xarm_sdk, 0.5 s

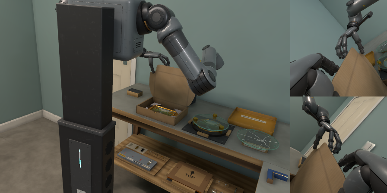R 511 -285 263, 34 37 -87, 52 70 50, 88, tips 17 -5 123, 28 99 125, 6 99 125, -17 99 121. L 545 -108 264, 18 -49 -86, -21 83 -52, 86, tips 17 5 124, 28 -95 127, 6 -99 124, -17 -99 121. Base. Camera -837 -493 622, 88 30 -36, 35 -93 7
right.set_servo_cartesian([511.3, -285.5, 263.1, 150.0, 2.7, 141.8])
right.set_gripper_position(776)
right.move_thumb(16.8, -5.2, 123.5)
right.move_index(28.3, 98.8, 124.8)
right.move_middle(5.6, 99.1, 124.5)
right.move_ring(-17.3, 98.8, 120.7)
left.set_servo_cartesian([544.7, -107.6, 264.2, -148.9, 2.7, -164.5])
left.set_gripper_position(760)
left.move_thumb(16.7, 5.4, 123.5)
left.move_index(27.9, -94.9, 126.7)
left.move_middle(5.6, -99.1, 124.3)
left.move_ring(-17.2, -98.6, 121.3)
base.move(0.0, 0.0, 0.0)

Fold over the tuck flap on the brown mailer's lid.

right.set_servo_cartesian([505.1, -281.4, 255.4, 147.8, 3.5, 159.0])
right.set_gripper_position(773)
right.move_thumb(16.8, -5.3, 123.5)
right.move_index(28.2, 98.8, 124.8)
right.move_middle(5.6, 98.9, 124.5)
right.move_ring(-17.2, 99.2, 120.7)
left.set_servo_cartesian([540.2, -107.4, 258.6, -146.7, 3.7, -181.3])
left.set_gripper_position(782)
left.move_thumb(16.8, 5.4, 123.5)
left.move_index(28.9, -100.1, 123.7)
left.move_middle(5.6, -98.8, 124.3)
left.move_ring(-17.6, -98.6, 121.4)
base.move(-0.1, 0.0, 0.0)
